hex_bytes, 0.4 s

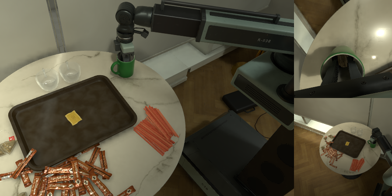R -37 752 836, 0 100 0, 31 0 -95, 26. Camera 794, 6 75 65, 100 -8 0

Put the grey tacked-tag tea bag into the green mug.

7FE8015FB800800800C35
